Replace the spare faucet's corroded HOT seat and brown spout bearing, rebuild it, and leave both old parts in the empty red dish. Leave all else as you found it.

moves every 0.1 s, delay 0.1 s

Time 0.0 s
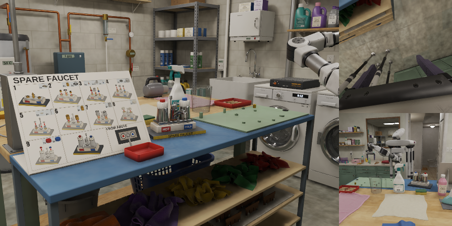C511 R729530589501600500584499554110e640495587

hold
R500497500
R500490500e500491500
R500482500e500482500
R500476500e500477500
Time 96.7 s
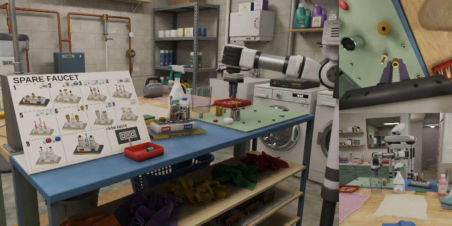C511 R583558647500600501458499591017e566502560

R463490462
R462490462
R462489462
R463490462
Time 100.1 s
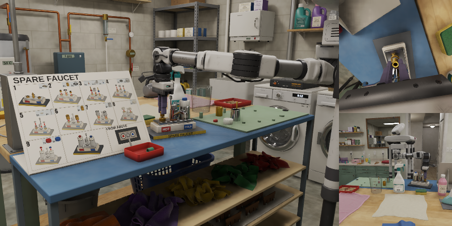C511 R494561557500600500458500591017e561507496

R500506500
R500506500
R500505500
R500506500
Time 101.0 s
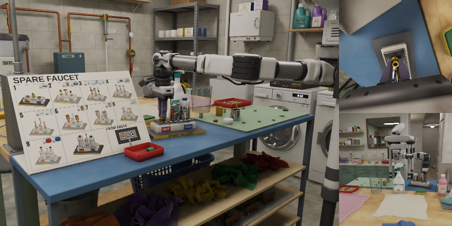C511 R494565556500600500458500591017e561509495

R500501500500500500513
hold
hold
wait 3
R500496500
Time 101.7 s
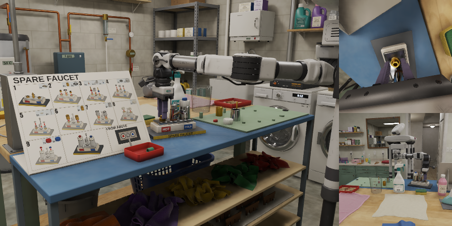C511 R494565556500600500458500591030e561509495

R500490500
R501478502
R504464505
R507454508
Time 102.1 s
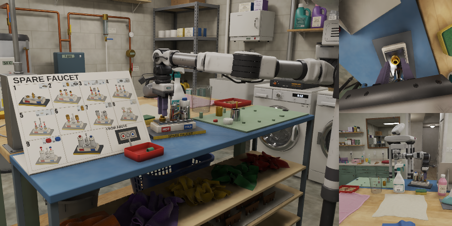C511 R494561557500600500458500591030e561507496

R509451512
R513457516
R517468521
R516490520
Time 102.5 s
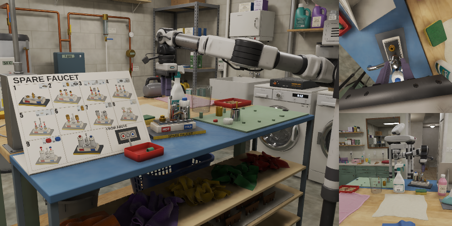C511 R498541562499600500458499591030e562497498

R509517512
R503531504
R500526501
R501515501
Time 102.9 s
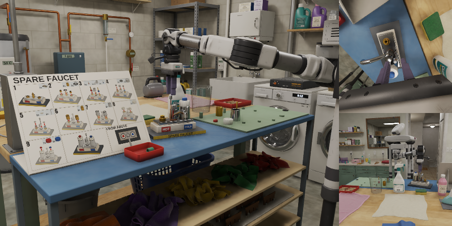C511 R502544568500600500458500591030e562498499

R501506500
hold
hold
hold
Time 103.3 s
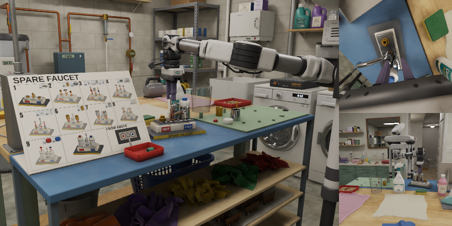C511 R503548568500600500458500591030e561500499

R500500500500501500470
hold
hold
hold
hold
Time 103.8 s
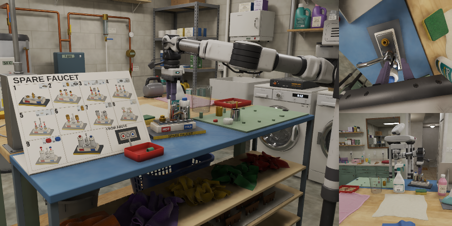C511 R503548568500600500458500591029e561500499

hold
hold
hold
R500496500
R500489500
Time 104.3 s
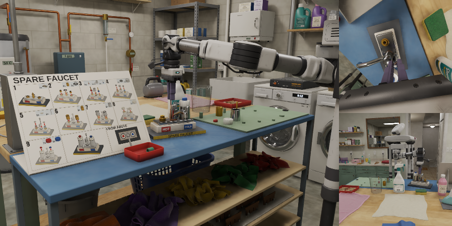C511 R503548568500600500458500591012e561500499

R500477500
R501463501
R507463508
R517477520
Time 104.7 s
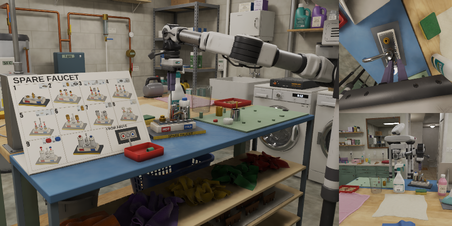C511 R503536568499600500459499591012e562496500

R525493530
R531502537
R534506540e496504515
R535507542
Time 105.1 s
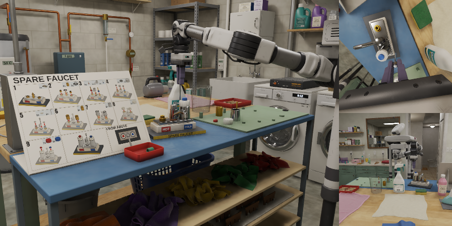C511 R515533582499600500458500591012e562492505

R535508541
R535508541
R535507541
R535507541
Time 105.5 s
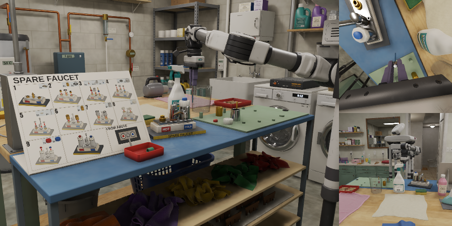C511 R530537600500600500458500591012e560493514

R535507541
R534507541
R534507541
R534507541
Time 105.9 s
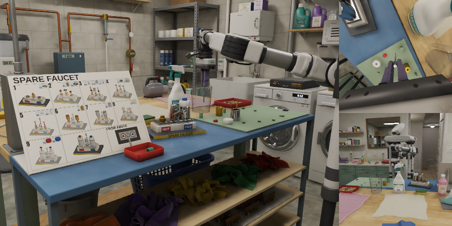C511 R545540618500600500458500591012e559494527

R535507541
R535507541
R534507541
R534507541
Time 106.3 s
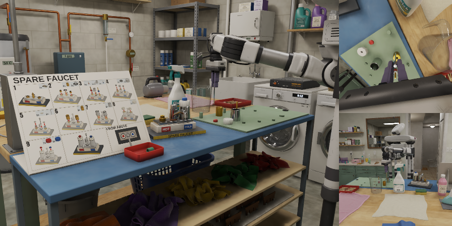C511 R561543636500600500458500591012e562494544

R533508539
R531509536
R524510528
R514510516
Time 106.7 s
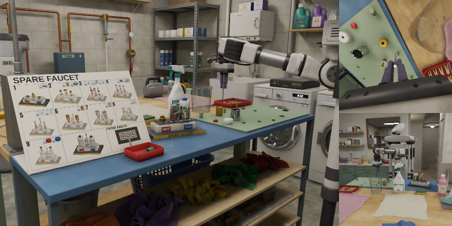C511 R575547653500600500459500591012e567496561

R505508506
hold
hold
R500500500
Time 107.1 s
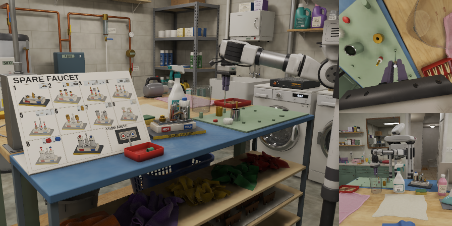C511 R577549655500600500458500591012e569497565

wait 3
R500502499
R500504499
R500506500
R500506500
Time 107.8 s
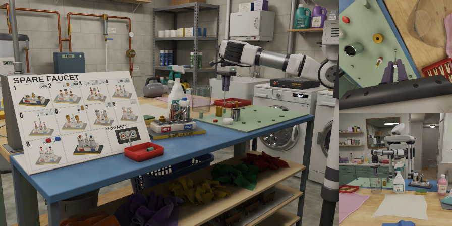C511 R577550655500600500458500591012e569498565

R500505500
R500505500
R500505500
R500505500
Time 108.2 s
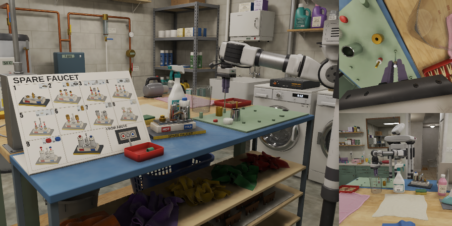C511 R577553655500600500459500591012e569499565

R500505500
R500505500
R500506500
R500506500
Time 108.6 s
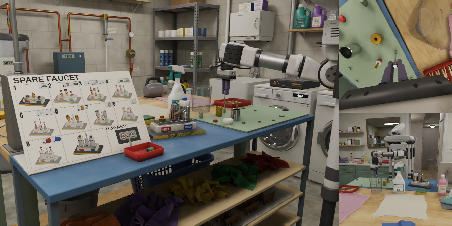C511 R577555655500600500459500591012e568500564

R500505500
R500505500
R500506500
R500506500
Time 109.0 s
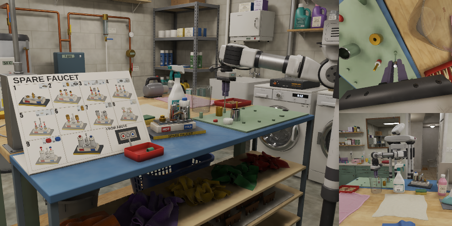C511 R577557655500600500458500591012e568501564

R500505500
R500505500
R500504500
hold
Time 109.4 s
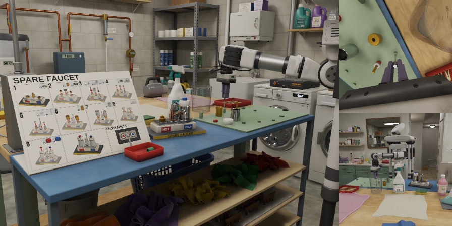C511 R577560655500600500458500591012e568503564

hold
R500501500500500500519
hold
hold
hold
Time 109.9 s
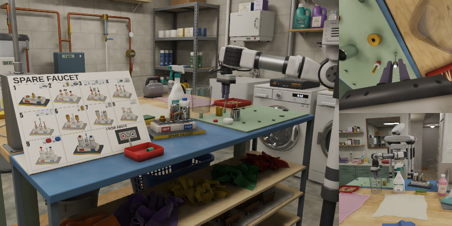C511 R577561655500600500458500591024e568503564

hold
R500499500
R500495500
R500489500
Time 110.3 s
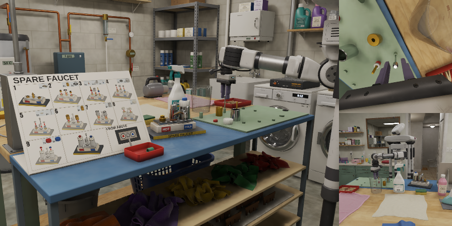C511 R577560655500600500458500591031e568503564

R499478500
R498465498
R491465488499502500508
R481477474500505500500
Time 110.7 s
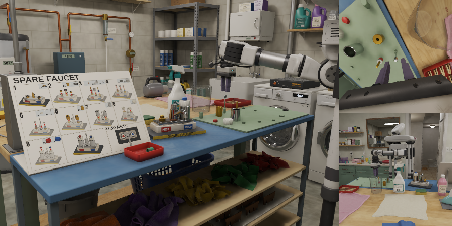C511 R576549654500600500459500591031e569498564

R472489464500507500500
R468495459500508500500
R467497457499509500500
R467497456499509500500
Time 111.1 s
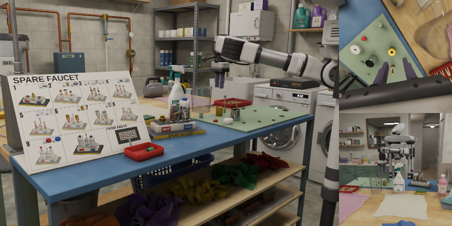C511 R564544638499600501469499595039e563495550

R467497456500508499500
R467498456500508499500
R467497457499509500500
R467497457499509500500
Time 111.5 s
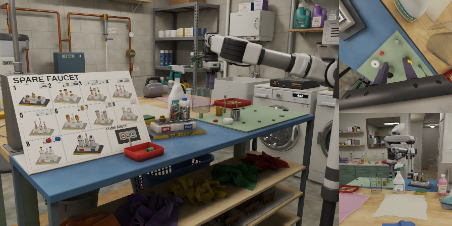C511 R549543619500600501482500598039e559495531

R467497457500508500500
R467497457500508500500
R467497457499509500500
R467497457499509500500
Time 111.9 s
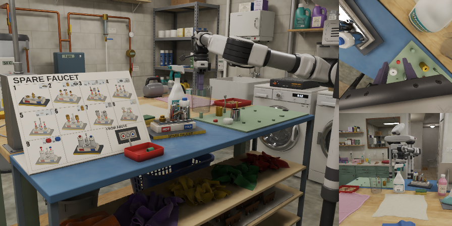C511 R535541600500600500495500600039e559496515

R467497457500509500500
R467497456500508500500
R467497456500508500500
R466497457500509500500
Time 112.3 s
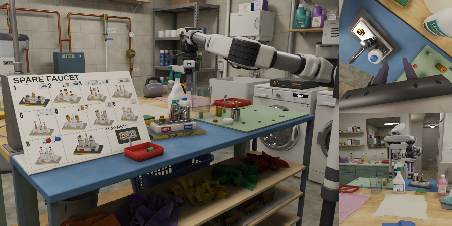C511 R520540581500600500508500600039e561497503

R468500460499508500500
R471504463499507500500
R478516472500506501500
R489533485
